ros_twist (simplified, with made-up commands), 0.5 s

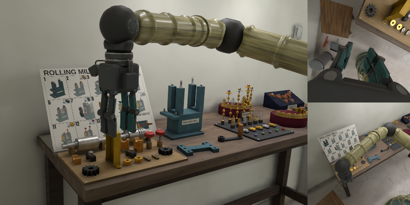R 721 106 181, -1 0 -100, -42 -91 0, 44. Base. Camera 369 740 400, 37 -90 -22, -92 -39 4

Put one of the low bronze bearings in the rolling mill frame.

twist: {linear: {x: 0.203, y: -0.109, z: -0.084}, angular: {x: 0.01, y: 0.01, z: -0.17}}
gripper: {position: 0.044}
cmd_vel: {linear: {x: 0.000, y: 0.000}, angular: {z: 0.000}}
